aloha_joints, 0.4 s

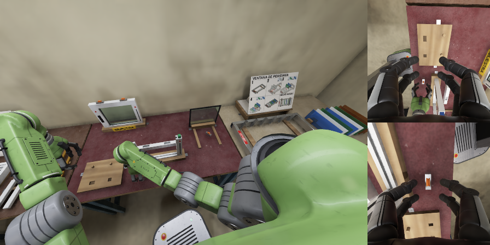R joints -38 -1 50 53 134 128 12, 444 81 70, 0 0 -100, -94 35 -1, 45, tips 18 -30 147, 18 30 146, -18 30 146, -18 -30 146. L joints 15 7 88 18 119 150 -92, 546 324 264, 0 0 -100, 97 -26 0, 40, tips 18 28 147, 18 -28 146, -18 -29 146, -18 28 147. Torso joints 777. Base. Camera 105 -32 802, 60 -29 -75, -43 -90 0
[0.263, 0.123, 1.541, 0.319, 2.068, 2.611, -1.599, 0.32, 0.018, 0.028, 0.147, 0.018, -0.028, 0.146, -0.018, -0.029, 0.146, -0.018, 0.028, 0.147, -0.657, -0.010, 0.868, 0.929, 2.339, 2.232, 0.213, 0.35, 0.018, -0.030, 0.147, 0.018, 0.030, 0.146, -0.018, 0.030, 0.146, -0.018, -0.030, 0.146, 0.777, 0.000, 0.000, 0.000]

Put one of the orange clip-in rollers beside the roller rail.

[0.263, 0.123, 1.541, 0.319, 2.068, 2.611, -1.599, 0.32, 0.018, 0.028, 0.147, 0.018, -0.028, 0.146, -0.018, -0.028, 0.146, -0.018, 0.028, 0.147, -0.655, 0.023, 0.751, 0.928, 2.425, 2.093, 0.296, 0.23, 0.018, -0.022, 0.146, 0.018, 0.022, 0.146, -0.018, 0.022, 0.146, -0.018, -0.022, 0.146, 0.777, 0.000, 0.000, 0.000]
